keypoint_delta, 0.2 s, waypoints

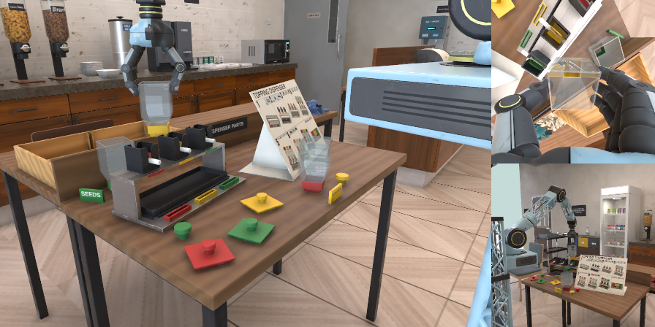R -252 117 997, -3 100 0, -99 -3 -11, 74, tips 0 -50 176, 30 47 178, 0 48 178, -30 48 178. Base. Camera 409, 0 33 95, 100 1 0

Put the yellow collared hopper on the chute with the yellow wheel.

R511462474488499478519502521t500526495i500485498m500484498r500483498
